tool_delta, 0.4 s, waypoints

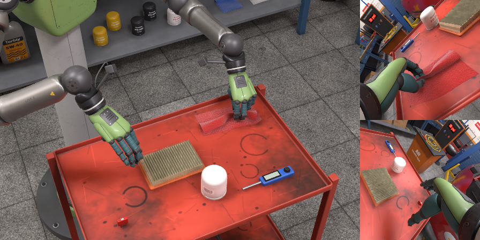R -179 1085 943, 0 100 0, 81 0 -59, 96, tips 15 -12 123, 21 106 124, 4 106 125, -13 107 122, -28 104 102. L 153 1255 1224, 2 100 -6, -26 7 96, 1, tips 16 -41 123, 24 -57 125, 6 -57 125, -10 -42 57, -22 -41 51. Camera 1275, -2 72 69, 100 2 0

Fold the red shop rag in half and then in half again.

R500500500 L503514501485500500530t499518502i500488501m500488501r500501507l501502508
